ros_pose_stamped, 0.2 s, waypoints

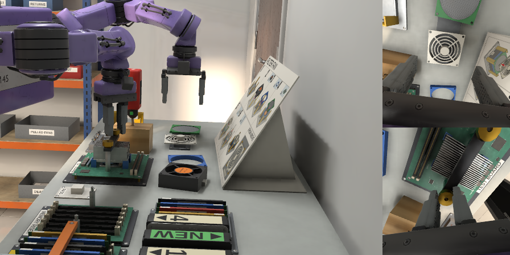R 352 72 91, 0 0 -100, -59 -80 0, 25. L 454 315 135, 0 -1 -100, 97 25 0, 94. Base. Camera 869 -1080 415, -26 94 -24, 96 28 4
right_pose: {position: {x: 0.3517, y: 0.0720, z: 0.0908}, orientation: {x: 0.950, y: -0.313, z: -0.001, w: 0.000}}
right_gripper: {position: 0.0246}
left_pose: {position: {x: 0.4543, y: 0.3145, z: 0.1348}, orientation: {x: 0.611, y: 0.792, z: -0.002, w: 0.004}}
left_gripper: {position: 0.0939}
base: {forward: 0.0000, left: 0.0000, turn_left: 0.000}

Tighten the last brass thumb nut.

right_pose: {position: {x: 0.3518, y: 0.0722, z: 0.0909}, orientation: {x: 0.796, y: -0.605, z: -0.001, w: 0.000}}
right_gripper: {position: 0.0146}
left_pose: {position: {x: 0.4543, y: 0.3145, z: 0.1347}, orientation: {x: 0.611, y: 0.792, z: -0.002, w: 0.003}}
